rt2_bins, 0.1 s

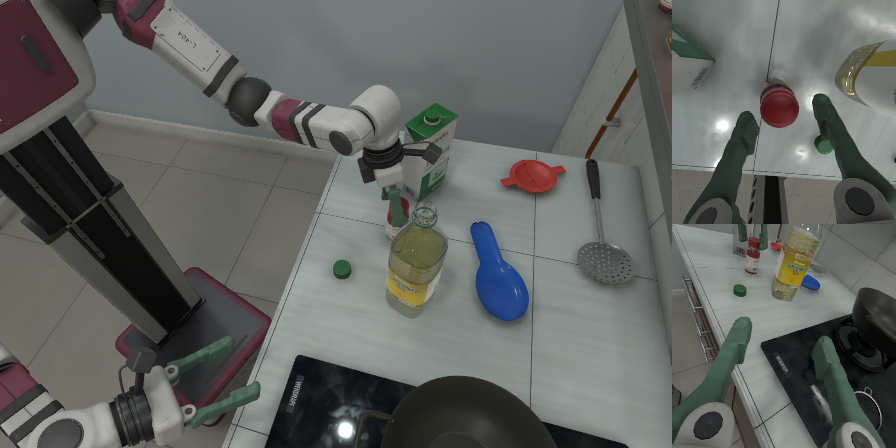R 532 -75 147, 34 88 -33, 94 -33 9, 68. L 548 329 104, 22 1 -98, 70 -69 15, 61. Camera 782 -128 742, -38 46 -81, 81 58 -5

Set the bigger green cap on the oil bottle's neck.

0 128 128 128 128 128 128 81 125 117 125 114 112 156 107
